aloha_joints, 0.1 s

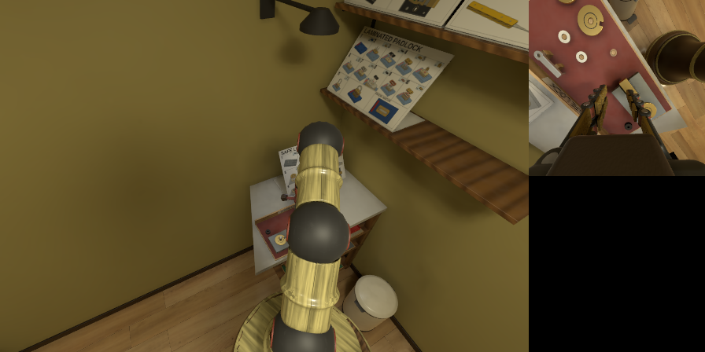R joints 59 36 34 84 1 25 88, 324 -491 96, 0 1 -100, -52 85 1, 40. Torso joints 410. Base. Camera 28 120 1084, 45 -54 -71, -77 -64 0
[1.036, 0.637, 0.600, 1.475, 0.018, 0.432, 1.542, 0.30, 0.410, 0.000, 0.000, 0.000]

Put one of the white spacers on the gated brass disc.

[1.090, 0.711, 0.558, 1.376, -0.001, 0.490, 1.513, 0.30, 0.410, 0.000, 0.000, 0.000]
